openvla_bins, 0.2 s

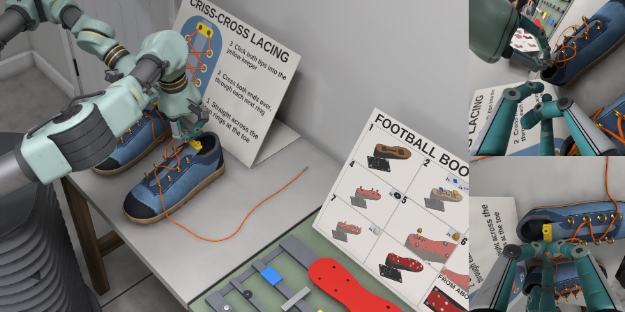R -103 -51 1298, 15 65 74, -97 23 -1, 0, tips 0 -9 145, 5 4 143, -4 5 143. L -158 -117 1336, 72 69 -7, -70 72 -6, 21, tips 0 -28 102, 12 -7 147, -12 -7 147. Base. Camera 1000, 0 -72 -70

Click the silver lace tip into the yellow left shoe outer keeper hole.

128 128 128 128 128 128 1 128 129 129 127 126 129 128 126 128 128 128 128 128 128 128 38 128 128 128 128 128 128 128 128 128 128 128 128
